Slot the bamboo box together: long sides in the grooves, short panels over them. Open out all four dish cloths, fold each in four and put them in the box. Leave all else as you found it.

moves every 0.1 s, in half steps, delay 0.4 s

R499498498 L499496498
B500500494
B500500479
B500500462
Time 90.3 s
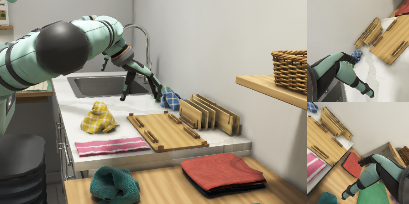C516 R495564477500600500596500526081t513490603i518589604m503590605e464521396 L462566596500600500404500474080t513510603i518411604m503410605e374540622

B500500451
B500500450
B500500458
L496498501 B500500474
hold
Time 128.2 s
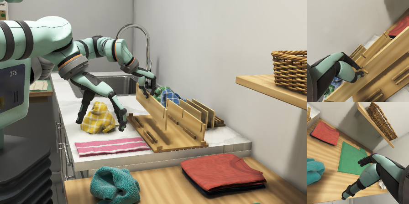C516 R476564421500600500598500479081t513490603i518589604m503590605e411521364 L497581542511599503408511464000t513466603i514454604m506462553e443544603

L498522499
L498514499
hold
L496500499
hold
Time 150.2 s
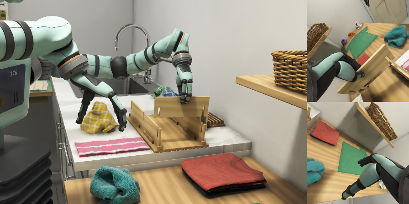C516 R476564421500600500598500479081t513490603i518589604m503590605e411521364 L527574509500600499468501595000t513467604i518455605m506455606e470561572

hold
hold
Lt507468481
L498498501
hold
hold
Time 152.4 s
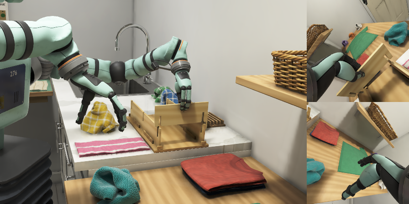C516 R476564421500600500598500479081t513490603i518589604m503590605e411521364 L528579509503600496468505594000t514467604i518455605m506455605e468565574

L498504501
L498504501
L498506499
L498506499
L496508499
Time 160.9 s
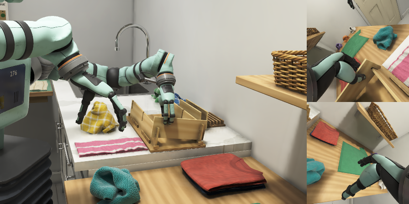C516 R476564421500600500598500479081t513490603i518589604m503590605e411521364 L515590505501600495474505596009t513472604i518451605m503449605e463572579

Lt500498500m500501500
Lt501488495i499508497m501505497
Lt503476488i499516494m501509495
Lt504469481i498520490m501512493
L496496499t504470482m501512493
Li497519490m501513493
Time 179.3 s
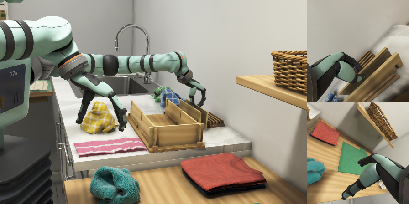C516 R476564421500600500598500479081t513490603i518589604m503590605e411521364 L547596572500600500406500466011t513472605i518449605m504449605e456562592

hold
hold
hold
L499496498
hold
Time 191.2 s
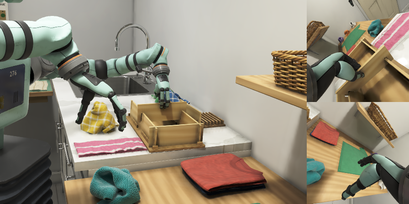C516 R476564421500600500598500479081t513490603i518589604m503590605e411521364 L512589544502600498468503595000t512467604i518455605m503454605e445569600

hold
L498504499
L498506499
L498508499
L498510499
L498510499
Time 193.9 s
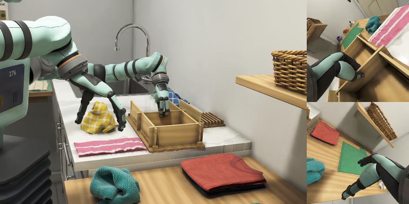C516 R476564421500600500598500479081t513490603i518589604m503590605e411521364 L512598544503600498468503595000t512467604i518455605m502455604e444574600

L498502501t500501500i500498500m500498500
L498490501t500501499i500498499m500498499
L496482501i500497500m500497500
L496474499t500507499i500492500m501493500
L496468499t501506500
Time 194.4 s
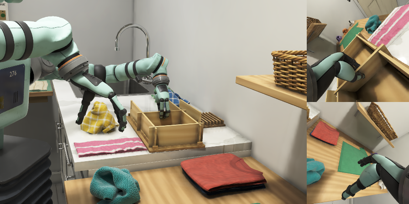C516 R477564421500600500598500479081t513490603i518589604m503590605e411522364 L512599544502600498468503595004t512470605i518454605m502453605e443574600

L498466499i500496500
L498468499m501498501
L498474499
L498480499
L496488499i500499500
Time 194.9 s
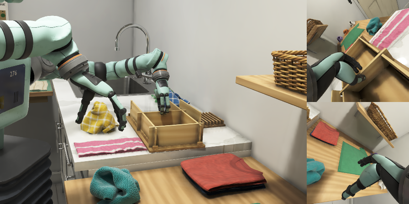C516 R476564421500600500598500479081t513490603i518589604m503590605e411521364 L512592544502600498468503595017t513476604i518446605m502446604e444570600

hold
hold
hold
hold
L501496502500492500500
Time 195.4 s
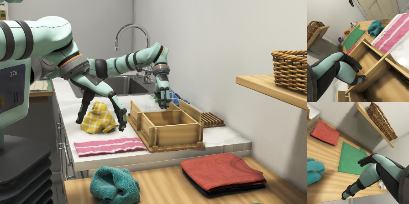C516 R476564421500600500598500479081t513490603i518589604m503590605e411521364 L512589545502600498468503595019t513477604i518445605m503445605e445568600

L507496506500486500500
L510496509500480500500
L513496512500472500500e498502501
L514494515500470500500
L515494513500470500500
L515494513502470499500
L513494512502472499500
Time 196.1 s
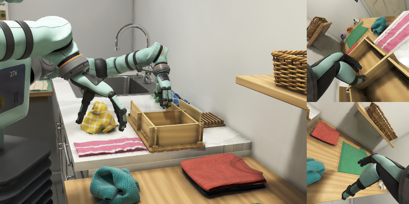C516 R476564421500600500598500479081t513490603i518589604m503590605e411521364 L514588546502600498456503590019t513477604i518445605m503445605e444567601

L513494514500472500500
L514494515500470500500
L515494513500470500500
L515494513500470500500
L514494515500470500500
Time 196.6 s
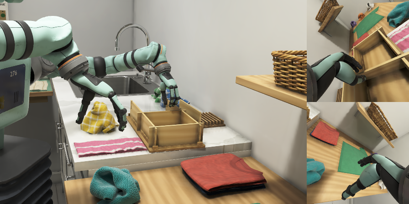C516 R476564421500600500598500479081t513490603i518589604m503590605e411521364 L519588550502600499433502574019t513477604i518445605m503445605e443565603

L514494515500470500500
L513494512500470500500
L513496512500470500500
L515494513501470498500
L514494515500472500500
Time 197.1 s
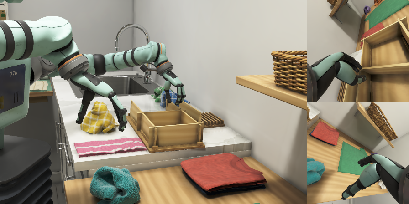C516 R476564421500600500598500479081t513490603i518589604m503590605e411521364 L524587554501600499414501551019t513477604i518445605m503445605e443562603

L514494515500472500500
L514496515502470501500
L513494512500470500500
L513494512500470500500
L515494513502470501500
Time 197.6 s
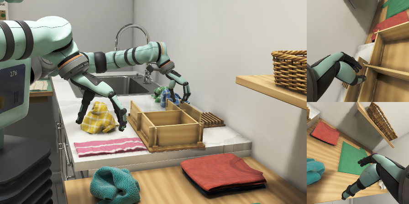C516 R476564421500600500598500479081t513490603i518589604m503590605e411521364 L529587558501600499403501525019t513477604i518445605m503445605e445560602

L515494513500472500500
L513494512501472498500
L513494512502470501500
L515494513500470500500
L514496515500472500500
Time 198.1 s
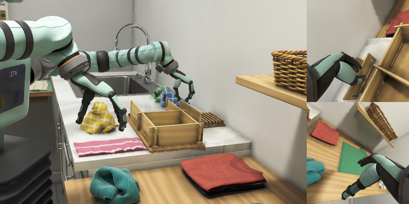C516 R476564421500600500598500479081t513490603i518589604m503590605e411521364 L533586562500600500400500496019t513477604i518445605m503445605e448559599

L511502514502478501500
L509508513502486501500
L507514512
L505520512
L502518509501500498500
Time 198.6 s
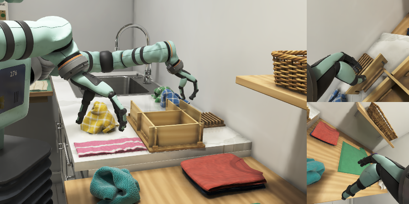C516 R476564421500600500598500479081t513490603i518589604m503590605e411521364 L538586566500600500405500470019t513477604i518445605m503445605e453558596

L500510506
L499502502
hold
hold
L498500499t500498500i500502500m500503500
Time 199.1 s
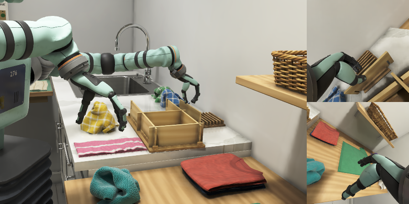C516 R476564421500600500598500479081t513490603i518589604m503590605e411521364 L540591569500600500406500466019t513477604i518445605m503445605e453561595

L498504501t500497500i500501500m500501500
L498510501t501486496i500508498m500505498
L496514499t500497500i500503500m500502500
L497514497t501491497i500506498m500504498
L498512499t499505502i500498501m500500501
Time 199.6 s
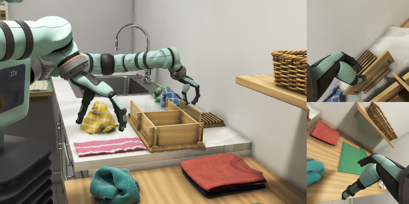C516 R476564421500600500598500479081t513490603i518589604m503590605e411521364 L541592570500600500406500466016t513475604i518446605m503447605e453561595

L498510499t500498500i500501500m500501500
L496508499t501491497i500506498m500503499
Lt500503501i500499501m500499501
L498498499m500498501
Lt499507502i500497501
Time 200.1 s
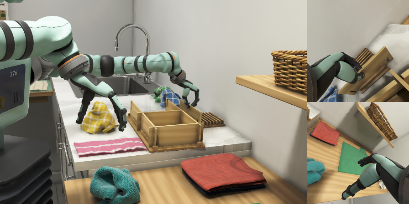C516 R476564421500600500598500479081t513490603i518589604m503590605e411521364 L541597570500600500406500465007t513470604i518450605m503450605e452563595

Lt499503501
Lt500497500i500503500m500503500
Lt500494500i500505500m500505500
Lt500494500i500505500m500505500
Lt500495500i500506500m500506500
Lt500498499i500503499m500501499
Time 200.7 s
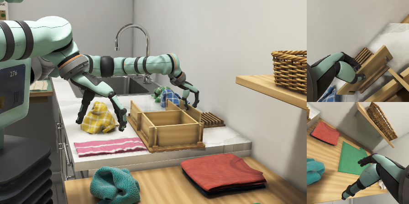C516 R476564421500600500598500479081t513490603i518589604m503590605e411521364 L541597570500600500406500466012t512473605i518449605m503449605e452563595

Lt502485494i499508496m501504497
Lt503473487i499515492m501508495
Lt505466481i498521489m501511494
hold
Lm500512494
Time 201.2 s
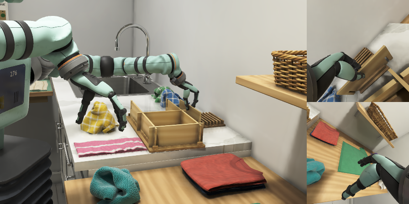C516 R476564421500600500598500479081t513490603i518589604m503590605e411521364 L541597570500600500406500466003t512469605i518454606m503453606e452563595

hold
hold
L496492499
L496486499
L498478499
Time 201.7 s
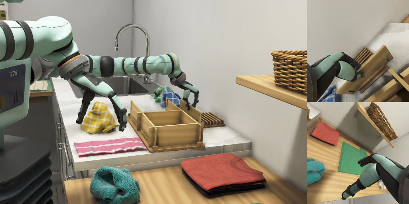C516 R476564421500600500598500479081t513490603i518589604m503590605e411521364 L541597570500600500406500466000t513466604i518454605m503454605e452563595

L498474499
L496472499
L497468497
L499460498
L498452499
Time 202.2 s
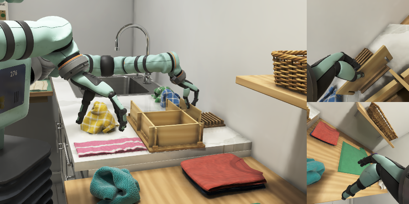C516 R476564421500600500598500479081t513490603i518589604m503590605e411521364 L541595570500600500406500466000t513467604i518454605m502454605e452562595

L496446499
L496444499
L494446500500502500500
L492454500500506500500
L485470502500514500500
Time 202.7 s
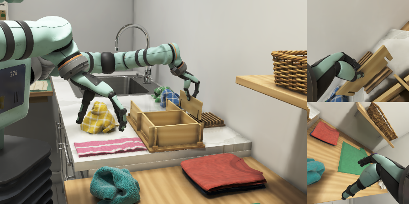C516 R476564421500600500598500479081t513490603i518589604m503590605e411521364 L541585570500600500406500465000t513466604i518454605m502454605e453557595

L480486504500522500500
L476494505500526500500
L473496507500526500500
L475496507500526500500
L476496505498526499500e477510516
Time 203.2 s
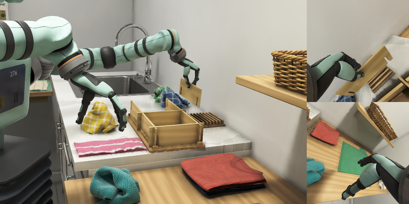C516 R476564421500600500598500479081t513490603i518589604m503590605e411521364 L538574570500600500404500473000t513466604i518454605m502454605e452553597

L474496505498526499500e477508516
L476498505500526500500
L476496505500526500500
L476496505500526500500
L473496507500526500500i498521488
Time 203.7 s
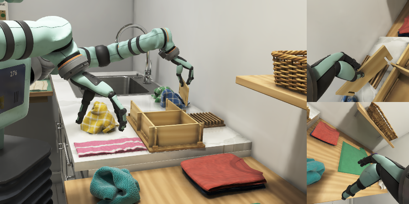C516 R476564421500600500598500479081t513490603i518589604m503590605e411521364 L532574572501600500400501498000t513466604i518454605m502454605e444554603

L473496507500526500500
L476496505500526500500
L476496505500526500500
L474496505500526500500
L474496505500526500500
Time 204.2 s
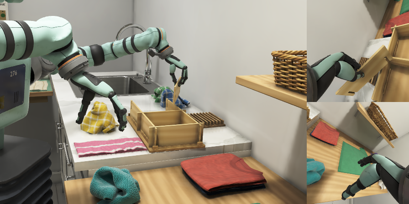C516 R476564421500600500598500479081t513490603i518589604m503590605e411521364 L526574574501600500403501523000t513467604i518454605m502454605e437553607

L474496505500526500500
L476498505500526500500
L475498507500526500500
L474496505500526500500
L474496505500526500500
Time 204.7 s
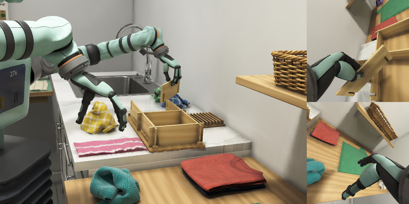C516 R476564421500600500598500479081t513490603i518589604m503590605e411521364 L520574576502600499412502547000t513467604i517454605m502454605e433554609

L474496505500526500500
L474496505500526500500
L474496505500526500500
L474496505500526500500
L476496505500526500500
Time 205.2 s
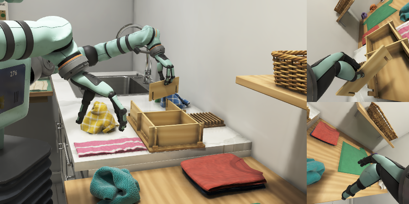C516 R476564421500600500598500479081t513490603i518589604m503590605e411521364 L513574578502600499427502568000t513467604i517454605m502454605e430556611

L476496505502526501500
L474498505502526501500
L474496505500526500500
L474496503500526500500
L478498504500522500500
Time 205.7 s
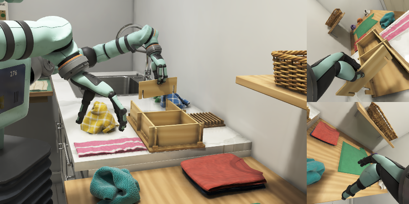C516 R476564421500600500598500479081t513490603i518589604m503590605e411521364 L507574580502600498446503584000t513467604i517454605m502454605e429557611

L482502503500518500500
L487506500
L492510498499504502500t504468482
L496510499
L498506499
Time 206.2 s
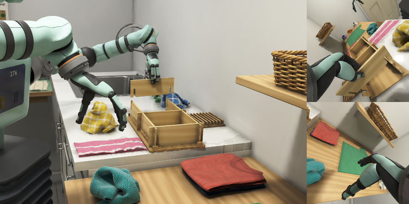C516 R476564421500600500598500479081t513490603i518589604m503590605e411521364 L501574582502600498467503594000t513467604i517454605m502454605e428557611

L497502497
hold
hold
hold
hold
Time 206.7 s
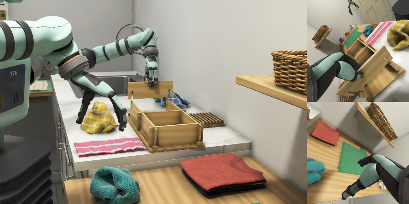C516 R476564421500600500598500479081t513490603i518589604m503590605e411521364 L500578582501600497470503595000t512467604i517454605m502454605e428559611

L498498499
L496500499
L496502499500502500500
L496504499
L496504499
L496504499
L499504498
